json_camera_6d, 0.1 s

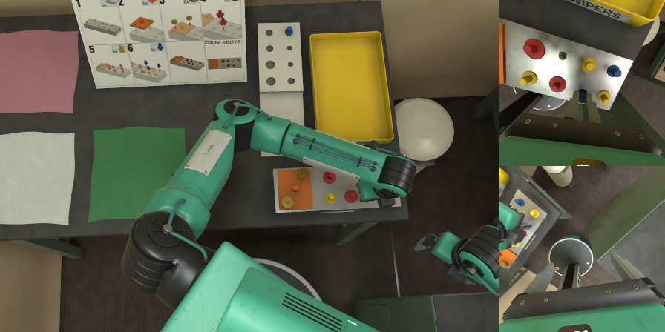R 411 203 1113, 0 26 97, 82 55 -14, 110. L 313 75 1327, 0 25 97, 99 -15 4, 12. Base. Camera 2221, 0 -26 -97
{"right": {"position": [0.411, 0.203, 1.113], "rotation": [0.569, -0.794, 0.215, 0.823, 0.550, -0.145], "gripper": 0.110}, "left": {"position": [0.313, 0.075, 1.327], "rotation": [-0.159, -0.955, 0.251, 0.987, -0.154, 0.040], "gripper": 0.012}, "base": [0.000, 0.000, 0.000]}

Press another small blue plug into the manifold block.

{"right": {"position": [0.411, 0.203, 1.113], "rotation": [0.569, -0.794, 0.214, 0.823, 0.550, -0.145], "gripper": 0.110}, "left": {"position": [0.313, 0.076, 1.330], "rotation": [-0.159, -0.955, 0.251, 0.987, -0.154, 0.039], "gripper": 0.000}, "base": [0.000, 0.000, 0.000]}
